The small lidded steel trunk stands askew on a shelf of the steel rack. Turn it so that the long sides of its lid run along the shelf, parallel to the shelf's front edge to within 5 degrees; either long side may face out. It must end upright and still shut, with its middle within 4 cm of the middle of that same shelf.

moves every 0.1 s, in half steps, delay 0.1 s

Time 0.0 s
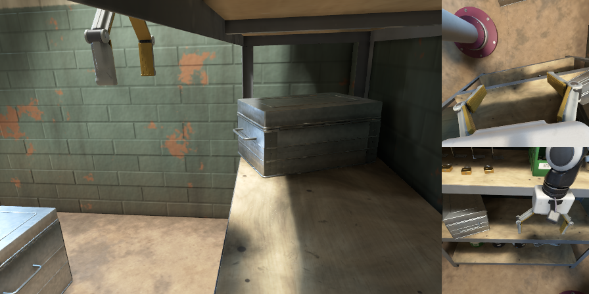C517 R463509374500600500513500599144

hold
R504506510503502497500
R509514527510506493495
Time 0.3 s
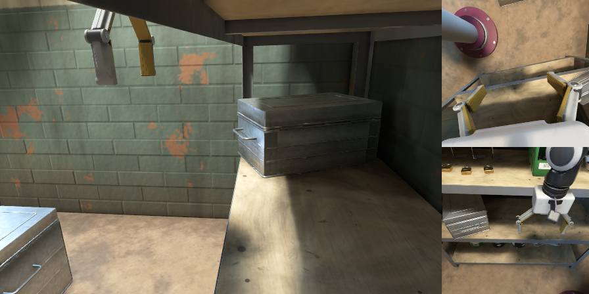C517 R464509374500600500513500599144

R517528550516512488500
R523538567524516482481
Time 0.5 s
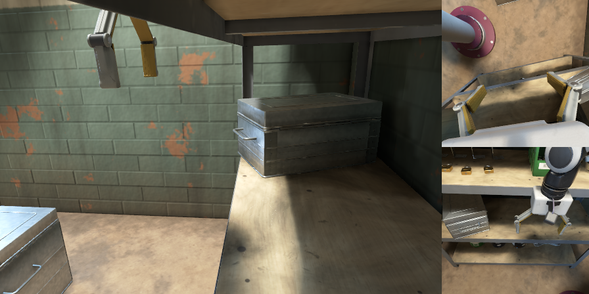C517 R464510376502600503515497599142

R529546580530518479500
R532552588534520478484
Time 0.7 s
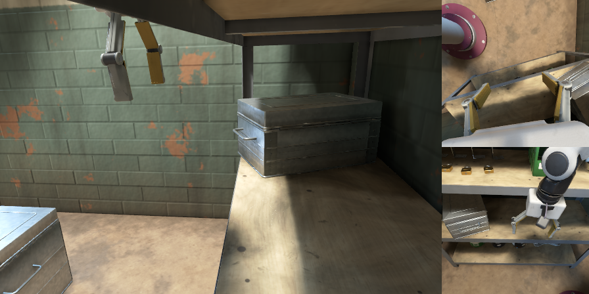C517 R467514382508599509520489597125

R536552590534520478500
R533550587536518480500
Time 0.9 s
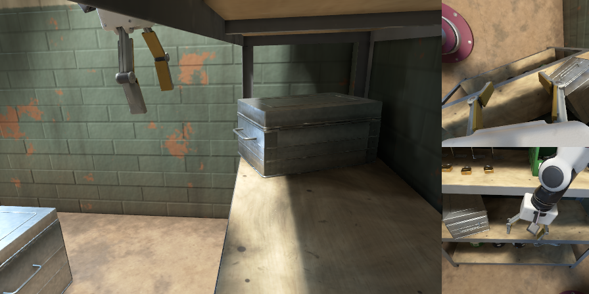C517 R470519391516597520526476594111

R532546583534518481486
R531546587539518482500
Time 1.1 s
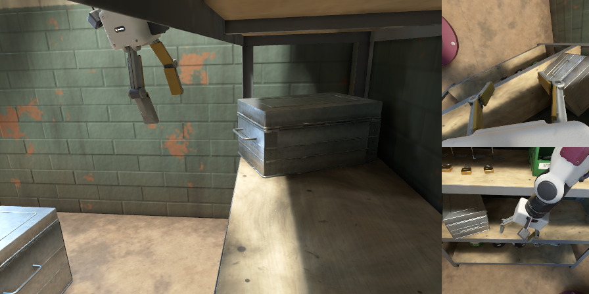C517 R473523397522594526528468591107

R532550588541518483485
R536552590544518483500
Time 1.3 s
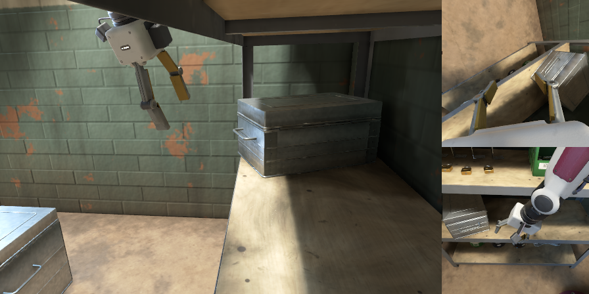C517 R475527404528590535531458585093

R538552589544518483485
R540550589544518483500
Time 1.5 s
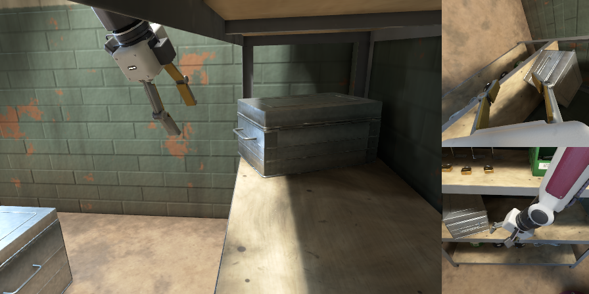C517 R478531412534583544533446577079

R539550587546516484485
R540548586546516484500
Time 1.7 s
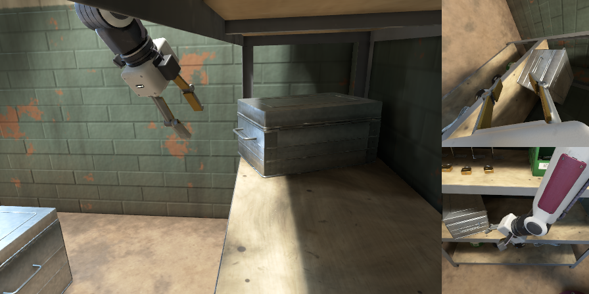C517 R483536421542573553534433566058

R541546583547516486493
R542544582547514486500
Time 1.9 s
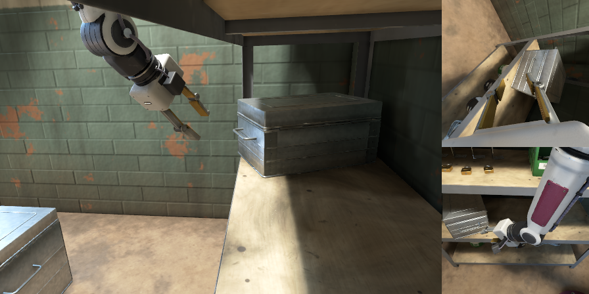C517 R486541428547564560534423555051

R542542579547514486500
R542540576547512486500
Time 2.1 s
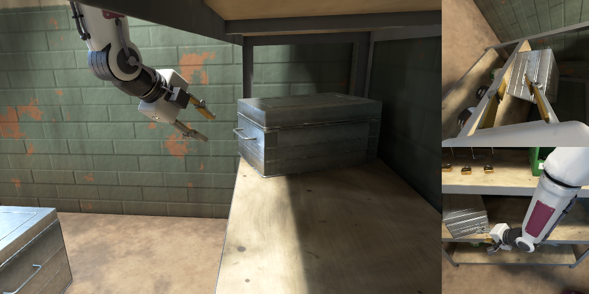C517 R490544435552554566533416543051

R541536572547512486500
R540532565544512488500
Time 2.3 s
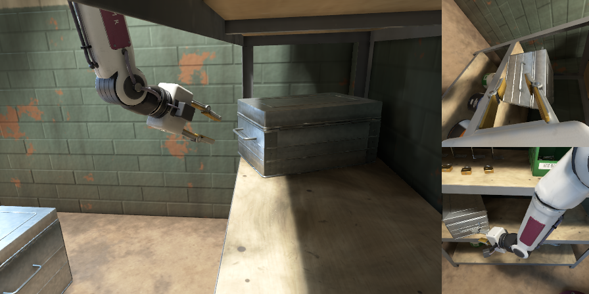C517 R494548441557542571530409530051

R536526555540510490500
R527520543533508491500
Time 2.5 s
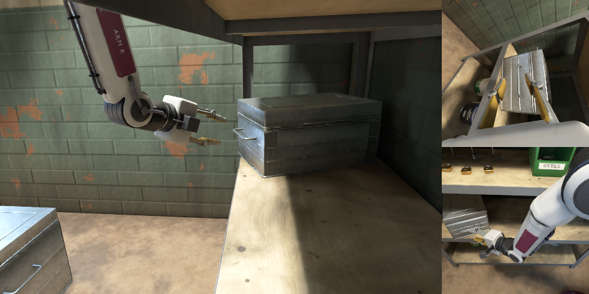C517 R496550445560534573529406520051

R521514530524506493500
R511508517514504495500
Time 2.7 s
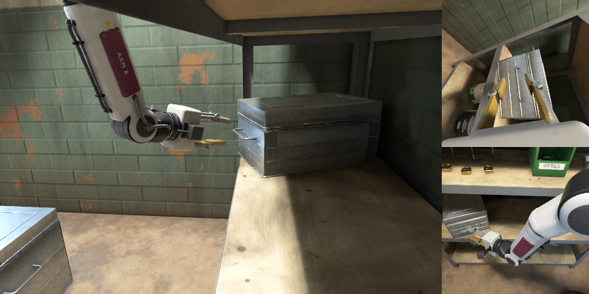C517 R499551449562526574527404511051

hold
hold
